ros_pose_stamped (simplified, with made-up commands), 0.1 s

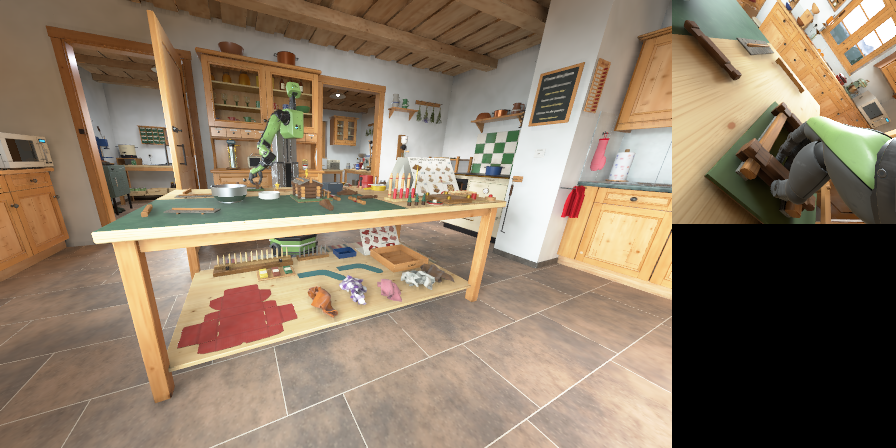R 323 -555 814, -23 8 -97, -36 -93 0, 23, tips 15 26 124, 24 64 125, 6 64 126, -10 43 56. Base. Camera 1926 -1356 988, -67 69 -27, 72 70 2
pose: {position: {x: 0.3235, y: -0.5553, z: 0.8140}, orientation: {x: -0.976, y: 0.181, z: 0.122, w: 0.020}}
gripper: {position: 0.0230}
thumb: {thumb_x: 0.0148, thumb_y: 0.0258, thumb_z: 0.1243}
index: {index_x: 0.0240, index_y: 0.0640, index_z: 0.1254}
middle: {middle_x: 0.0060, middle_y: 0.0637, middle_z: 0.1257}
ring: {ring_x: -0.0100, ring_y: 0.0432, ring_z: 0.0556}
base: {forward: 0.0000, left: 0.0000, turn_left: 0.000}

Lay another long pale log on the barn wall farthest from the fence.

pose: {position: {x: 0.3235, y: -0.5553, z: 0.8140}, orientation: {x: -0.976, y: 0.181, z: 0.122, w: 0.019}}
gripper: {position: 0.0319}
thumb: {thumb_x: 0.0148, thumb_y: 0.0231, thumb_z: 0.1243}
index: {index_x: 0.0239, index_y: 0.0699, index_z: 0.1253}
middle: {middle_x: 0.0060, middle_y: 0.0704, middle_z: 0.1256}
ring: {ring_x: -0.0100, ring_y: 0.0421, ring_z: 0.0613}
base: {forward: -0.0001, left: 0.0000, turn_left: 0.000}
